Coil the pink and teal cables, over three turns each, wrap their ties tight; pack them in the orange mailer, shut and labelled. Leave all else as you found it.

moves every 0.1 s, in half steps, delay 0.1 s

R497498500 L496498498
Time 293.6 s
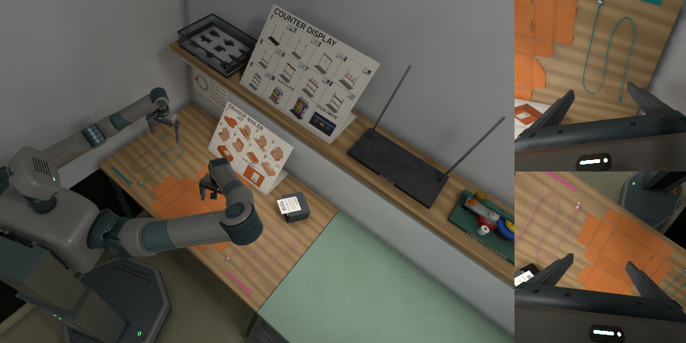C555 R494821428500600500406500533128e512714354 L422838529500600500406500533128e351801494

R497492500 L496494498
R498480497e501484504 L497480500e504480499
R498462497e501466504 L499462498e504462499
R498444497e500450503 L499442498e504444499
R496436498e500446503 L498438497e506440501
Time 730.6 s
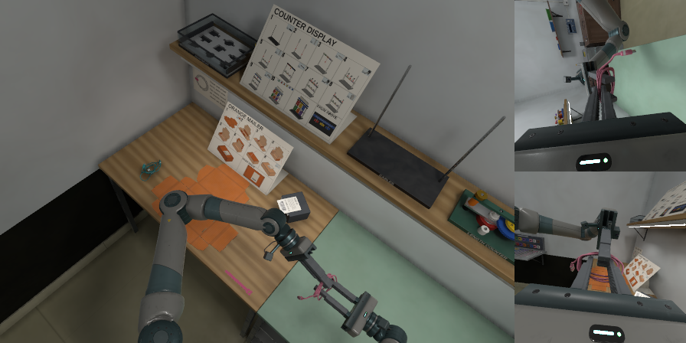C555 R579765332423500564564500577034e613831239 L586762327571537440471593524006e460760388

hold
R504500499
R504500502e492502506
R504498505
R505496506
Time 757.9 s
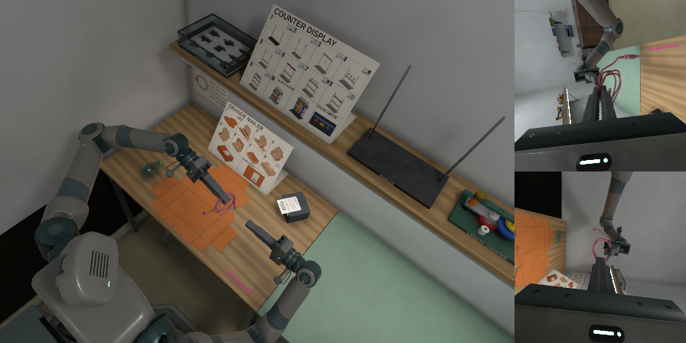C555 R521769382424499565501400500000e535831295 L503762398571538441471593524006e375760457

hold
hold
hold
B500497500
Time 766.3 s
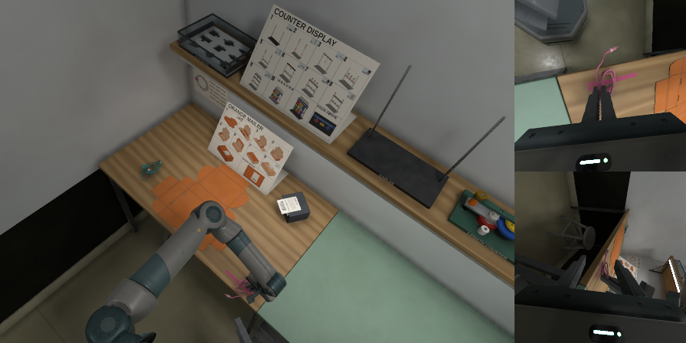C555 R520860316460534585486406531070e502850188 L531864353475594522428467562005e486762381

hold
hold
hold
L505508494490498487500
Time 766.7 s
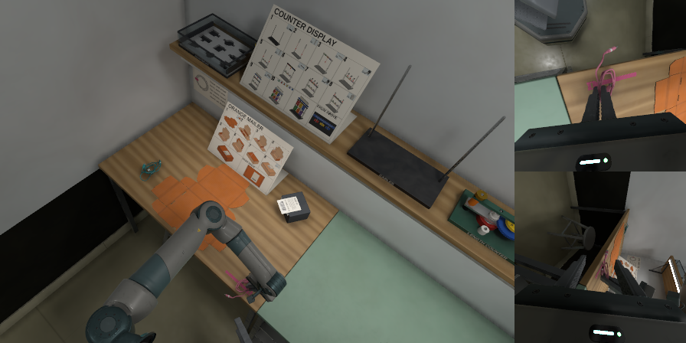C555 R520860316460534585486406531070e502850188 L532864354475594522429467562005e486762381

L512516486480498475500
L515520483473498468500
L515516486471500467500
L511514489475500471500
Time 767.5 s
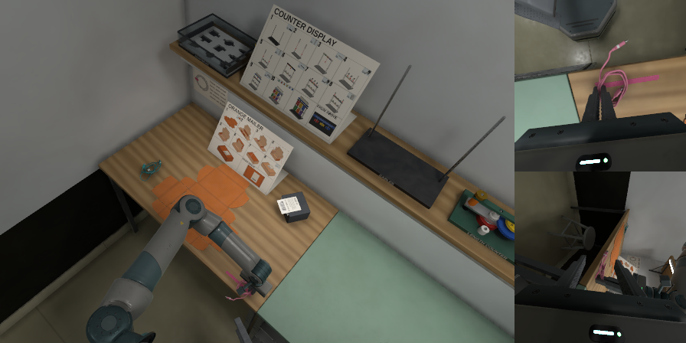C555 R520860316460534585485406531070e502850188 L535869351500600500424499565005e468767388

R502500499500500500505
R508504504 L495506491500508500500
R513510507 L492506483499516498500e504496499
R519514511 L490506477499522498500e504496499
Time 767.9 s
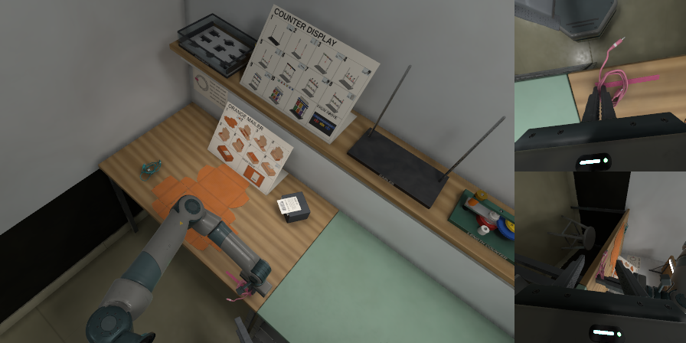C555 R521861316460534585485406531075e502850188 L535869350500600500425500566005e467768388

R518516514500500500493 L486506475500524500500
R515514516 L486506475500524500500
R512512519503500500500 L486506475500524500500
R509508518504500502500 L486506475498524501500
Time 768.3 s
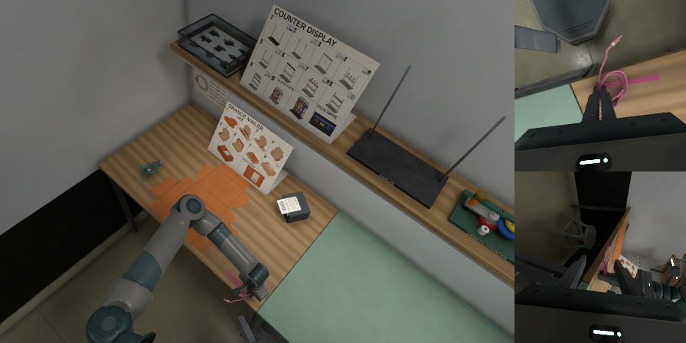C555 R524863319460534585486406531068e505851190 L533869347501600501435500576005e468766388

R508506519508500504500 L485506474498524501500
R507502522509500505500 L485506474498524501500
R504502522511500504500 L485506474500526500500
R504500522511500504500 L484506477500526500500
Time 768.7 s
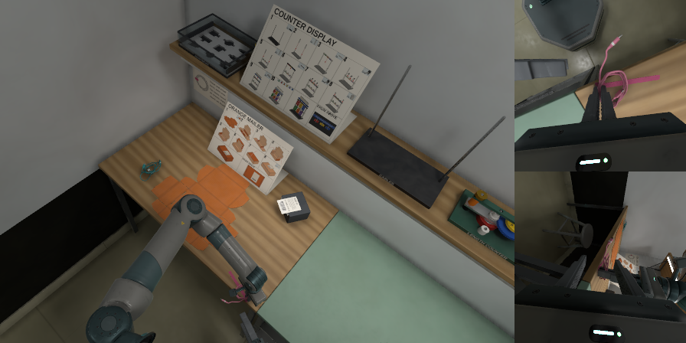C555 R526865323459529587488404526068e507852193 L532869343501600500446500584005e469766388

R503502523508500504500 L484506477498524501500
R503500523508500504500 L488506481498516501500
R500498523508500504500
R499498516
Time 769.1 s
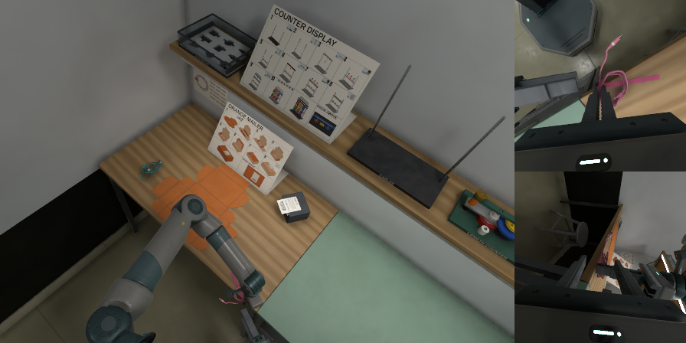C555 R526865327458523588490403521068e508853196 L530869340501600500457500590005e469766388

R499498508504502502500
R498498501
hold
hold
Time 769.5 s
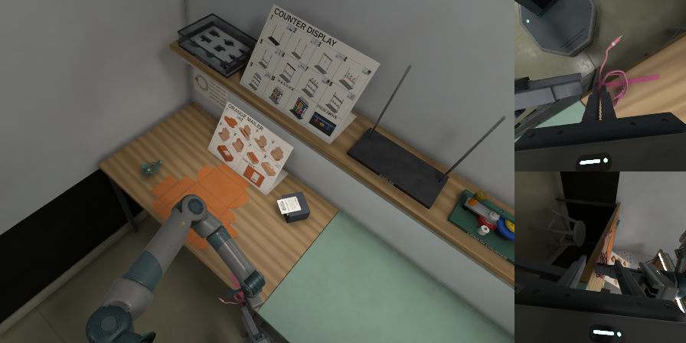C555 R526865329459521589491402519068e508853197 L530869340501600500458500591005e469766388

R495498514504498502494
R492496532507498502489
R487494545511498504500
R483494546509498505500 L496506498
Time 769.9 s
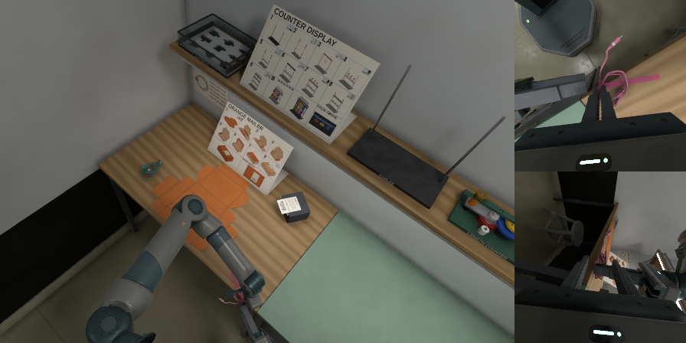C555 R525865332458518589492402516057e508853199 L530869340501600500458500591005e469766388

R484496541e491504540
R484496535504500502500
R487496525
R491498517500500500493 L496506498500500500510
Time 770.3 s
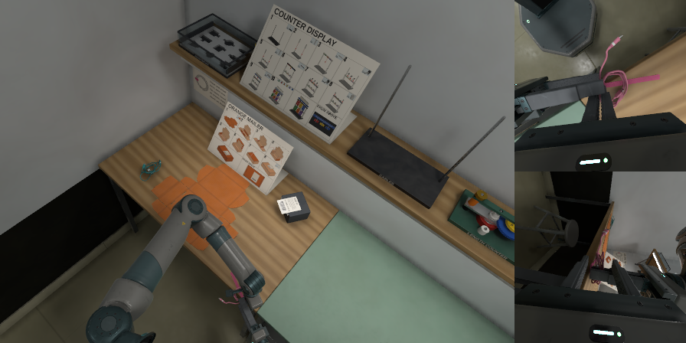C555 R523864339457514589494401513057e507854206 L530869340501600500458500591005e469766388

L496506498501500502507
R500502503500500500490
R502506499 L498506497500500500497
R500508497500500500491
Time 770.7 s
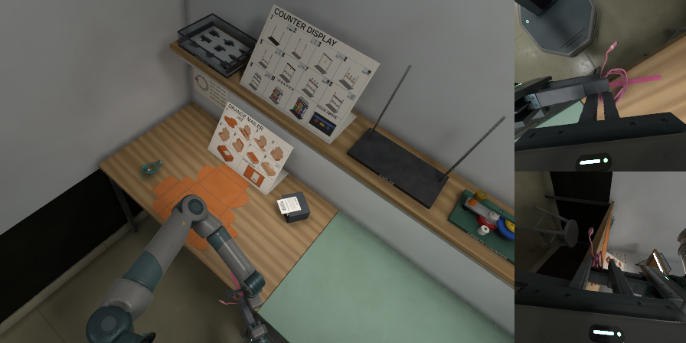C555 R522864341457514589494401513040e507854208 L530869340500600501458500591010e470766388

R500510497
R500510497500500500492 L498506497498500501500
R500512497
R500510497502500499490
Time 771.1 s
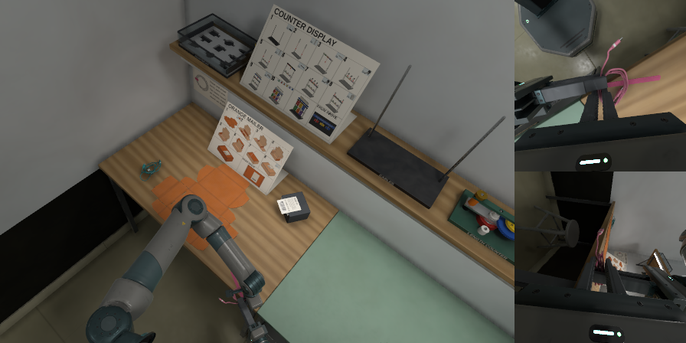C555 R522866341457514589494401513023e507854208 L530869340500600500458500591009e469766388

R500510497502500499490 L498506497500500500503
R500508497
R500506497
R500502497500500500503 L496506498
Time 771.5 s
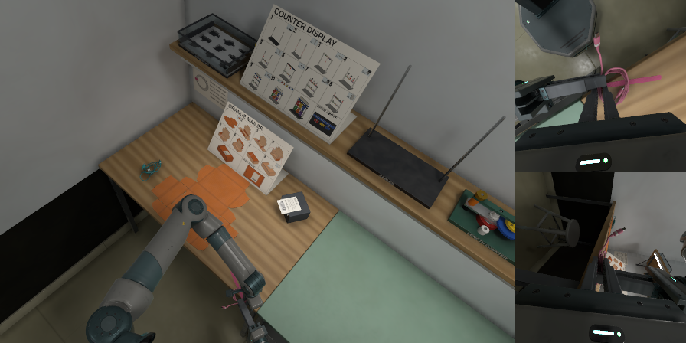C555 R522868340457514589494401512013e507854208 L530869340500600500458500591012e470766388

hold
R499498498500500500493
hold
R499500498
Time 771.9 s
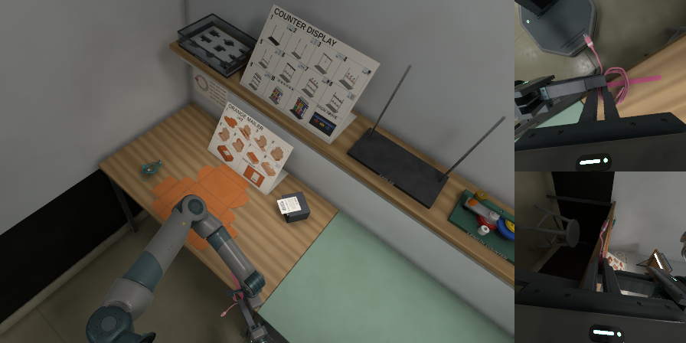C555 R523869340457514589494401512011e507854208 L530869340500600500458500591012e470766388

hold
R500500497500500500495
R500500497500500500495
hold
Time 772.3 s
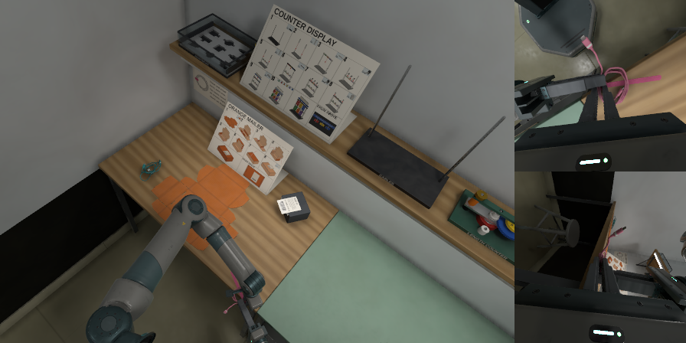C555 R522869340457514589494401512008e507854207 L530869340501600500458500591013e470766388

hold
hold
hold
hold
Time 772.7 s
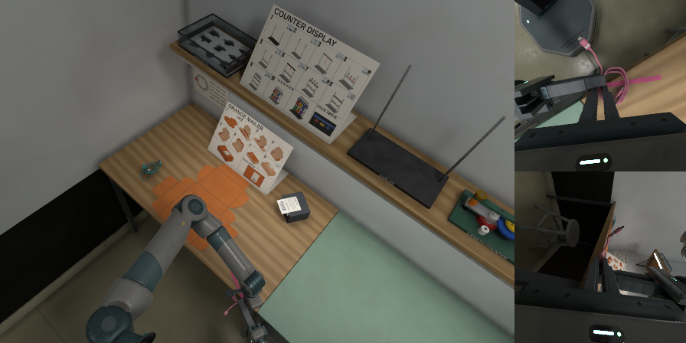C555 R522869340457514589494401512008e507854207 L530869340501600500458500591013e470766388

hold
hold
hold
hold
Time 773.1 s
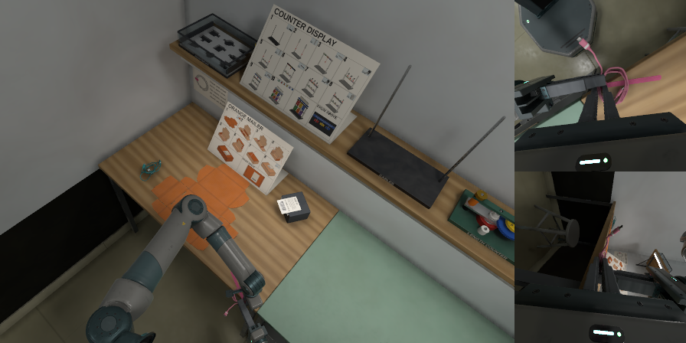C555 R522869340457514589494401512008e507854207 L530869340501600500458500591013e470766388

hold
L497500500
L500494500500500500507
L500490500
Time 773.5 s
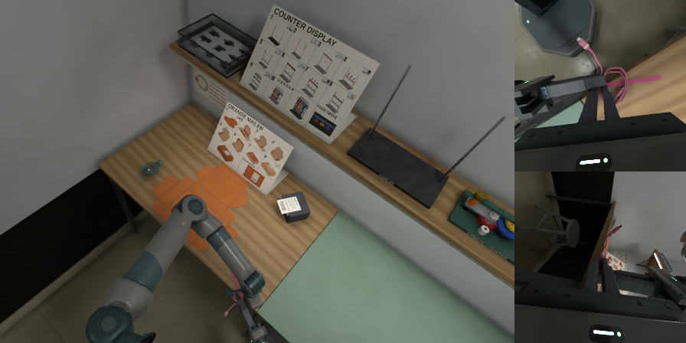C555 R522869340457514589494401512008e507854207 L530869340500600500458500591014e470766388

L501486502
L500474500e504476502
L500460500e502470503
L500440497e499460506
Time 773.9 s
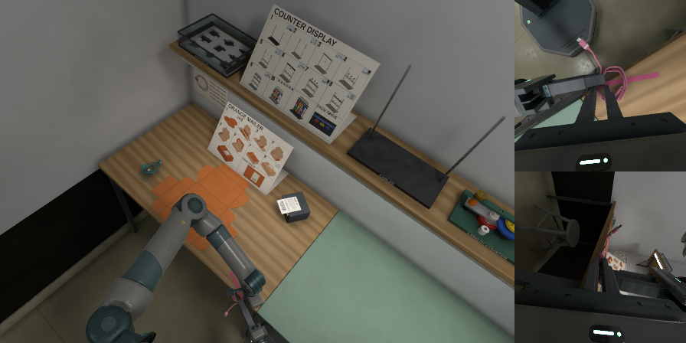C555 R523869340457514589494401512008e507854207 L530866340501600500458500591020e469765388

L496428498e493454508
L491412507e483444511
R499496498 L481406518e467436516
R502490496 L464400528e448430521
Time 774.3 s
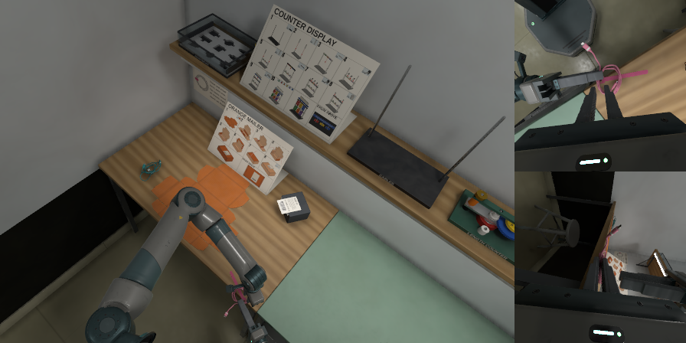C555 R523869340457514589494401512008e507854207 L529853341501600500458500591020e468756390

R503482490e503500500 L447400533e429428523
R506466482 L430408537
R508452478 L426420535
R508460481 L444448523
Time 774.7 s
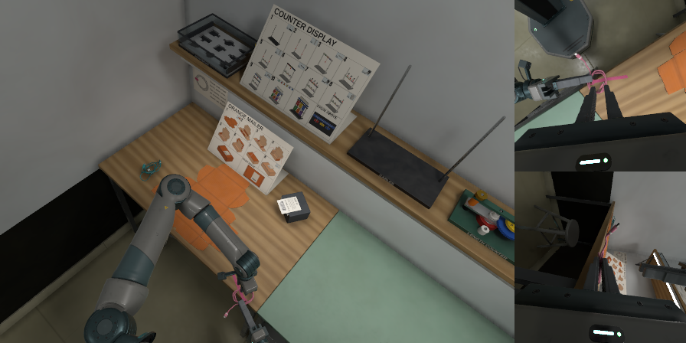C555 R523865338457514589494401512008e507854206 L520837347501600500458500591020e457744394

R504478489 L470474511
L491494502500500503500
hold
hold
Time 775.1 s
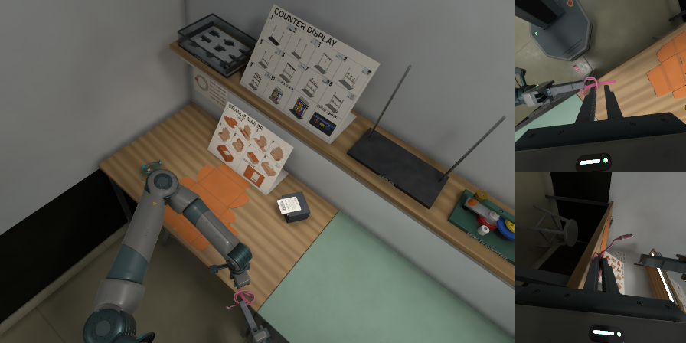C555 R524861337457514589494401512008e507854205 L515832350501600500458500591020e448740395

hold
hold
R499498496 L499498496
hold
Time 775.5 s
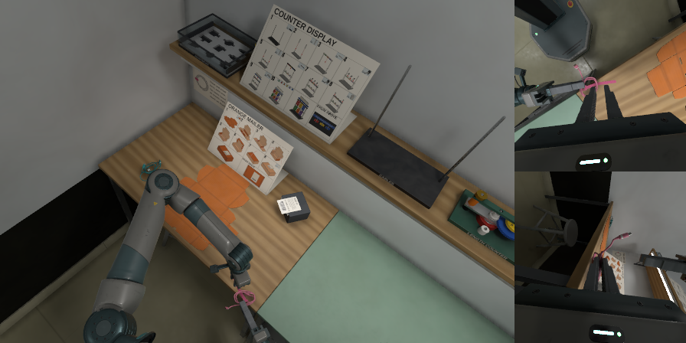C555 R524861337457514589494401512008e507854205 L515832350500600500458500591020e448740395

hold
hold
R510458477 L513482510500496500500
R521420458496502498500 L525466526499492498500
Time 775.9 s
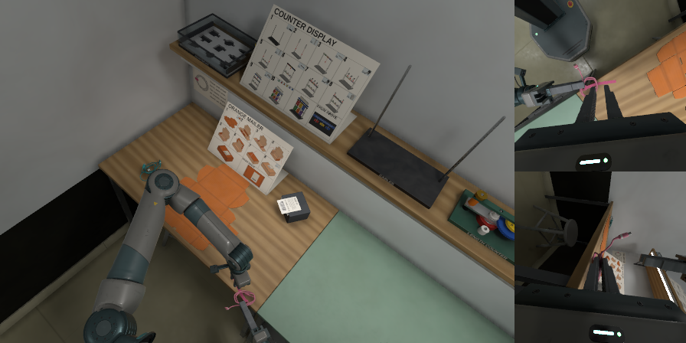C555 R524861337457514589494401512008e507854204 L515832350500600500458500591020e448740395

R542392460485506491500e522504493 L534452537500490497500
R560390479471514485500e534508534 L536450540500490497500
R578396505461520480500e555510584 L536450540500488497500
R590404521457522478500e581508620 L536450543499488498500
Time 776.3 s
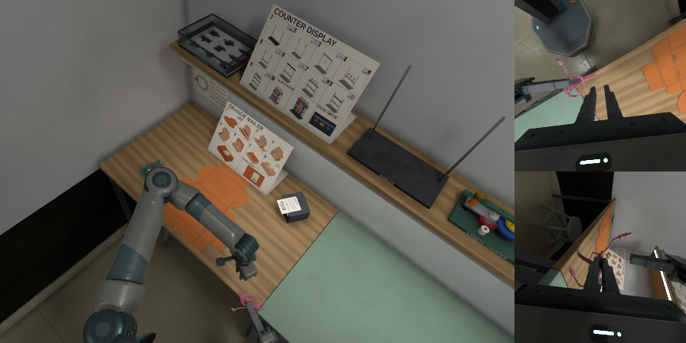C555 R531844331462526589489403523008e511854203 L521825356501600499453501588020e447737395

R599410529460524478500 L538450542499488498500
R603414534461522480500 L538450542499490498500
R601416538461522480500 L536450540500490497500
R600418541460520481500e656444668 L535450539500490497500
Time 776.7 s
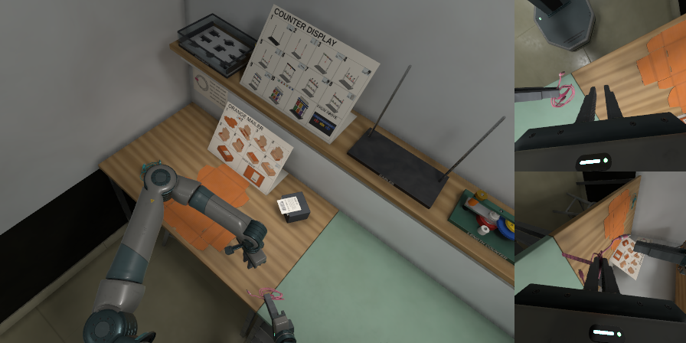C555 R548829336479551584483414548007e526854225 L527816363502600498447503585020e448732394

R599420542458522479500e666420657 L535450539500488497500e511476494
R596424542457522478500e671400641 L534452537498488497500e512476493
R582432537460520478500e677384610 L530456532499490498500e514480495
R566440530461520480500e702362571 L524464527499492498500
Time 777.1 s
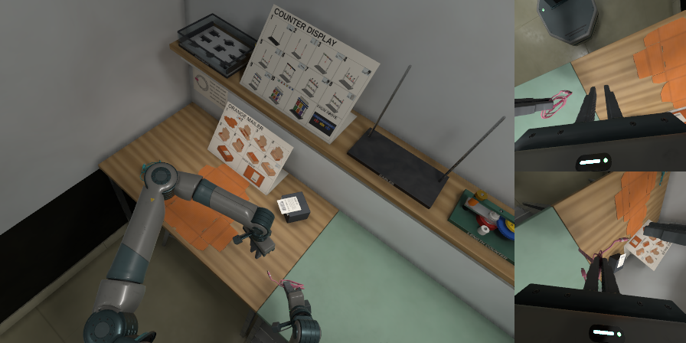C555 R565816344496571570481431570007e554843252 L533808370504600498441504581020e449728393

R557448524464520480500e716336542 L520468522500494497500
R549454517464508477500e701316526 L523468523500494497500
R535458513469480471500e666318515 L528462529500492497500
R520460512473450465500e637326500 L531456534499490498500
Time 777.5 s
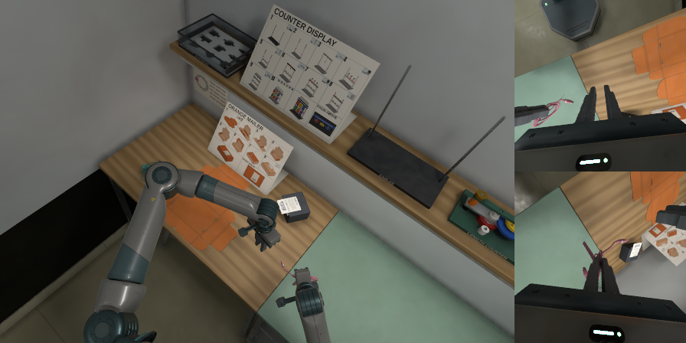C555 R575807349512584552479451584007e588816262 L537803375505600497438505578020e451726393

R509464511478426462500e617328487 L535452539499488498500
R503466510479412463500e601322480 L535450539499488498500
R499468508480408465500e578342477 L536448540500488497500
R498470507481406466500e545380490 L535448541500490497500
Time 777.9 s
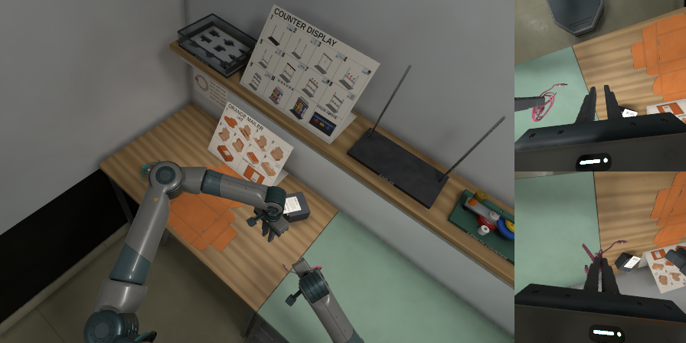C555 R577801352513588545437473573007e610786262 L544795382506600497433507574020e454723391

R495472506481406466500e523420500 L535448541500490497500
R496476505482406464500e507440512 L535450541500490497500
R498478507482406464500e502444516 L535450541500488497500
R498482504482406464500 L535450541500488497500
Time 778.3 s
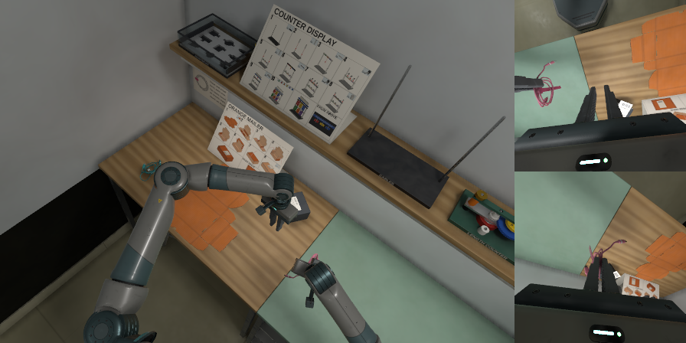C555 R577796353509591540404496529007e616768261 L550786390508600497428508569020e459720389

R500482503482408464500 L535450541500488497500
R500486500485408461500 L535450539500490497500
R502488499488410459500 L535450539500490497500
R502492499496414452500 L535450531498496497530
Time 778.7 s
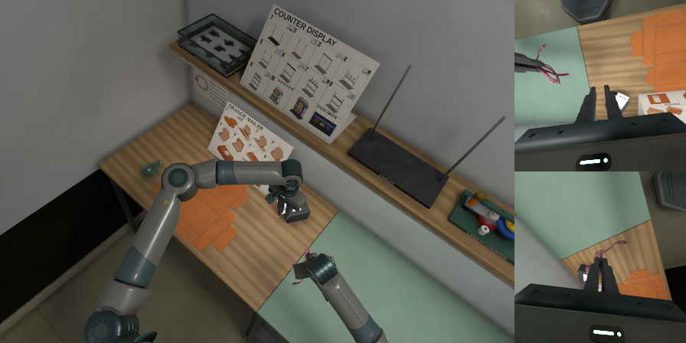C555 R578794354509593535405519474006e616759263 L557778397509600497424509564020e465718387

R503492500511422446500 L536454510498512497500
R502490499526428442500 L536458487495528496500
R500488497536430439500 L535464473495538496500
R498486494542434440500 L534470469494540495500
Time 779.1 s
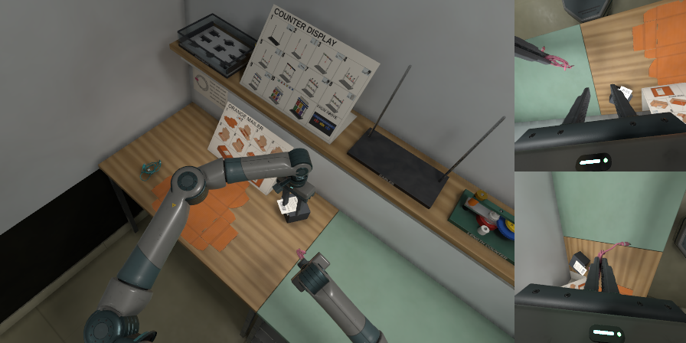C555 R578793354520586548437549439006e618755261 L563770399510599493430512570050e473716383

R498486497549444442500 L531478468492540496500
R496486498556458449500 L528484471492540496500e549506475
R496488501562476459500 L522490473493536498500e544506476
R496486501568490470500 L517492476495532496500e540504479
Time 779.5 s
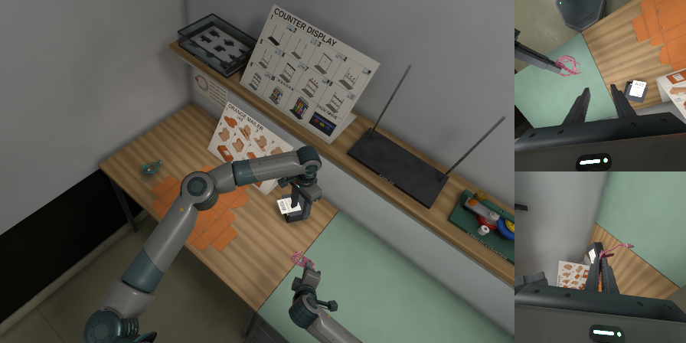C555 R579791354526559576479581445006e623761248 L569767394510598486449517584050e480717380

R496486501570498476500 L513494477495530496520
R496488498570500479500 L510494480495528496500
R496490498570500479500e473622442 L508496478494528495500
R496492495555500483500 L509500475491530495500
